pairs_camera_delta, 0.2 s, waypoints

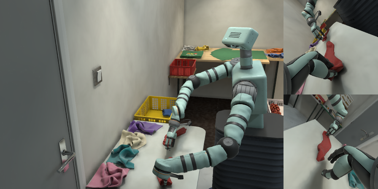R 163 294 1522, -2 96 27, -53 22 -82, 31, tips 13 17 104, 17 61 105, 3 61 105. L 112 420 1307, 4 88 47, -3 47 -88, 0, tips 13 -31 105, 17 -44 106, 4 -42 106. Base. Camera 997, -3 -93 -36

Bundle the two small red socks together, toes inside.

R: position x=-1 y=+22 z=-11 rotation rx=-2.7 ry=-2.4 rz=+0.8 grip=+1 thumb thumb_x=+0 thumb_y=+0 thumb_z=+0 middle middle_x=+0 middle_y=+0 middle_z=+0 | L: position x=+0 y=+0 z=+0 grip=+1 thumb thumb_x=+2 thumb_y=-24 thumb_z=-10 index index_x=-1 index_y=+15 index_z=-7 middle middle_x=+0 middle_y=+7 middle_z=-4
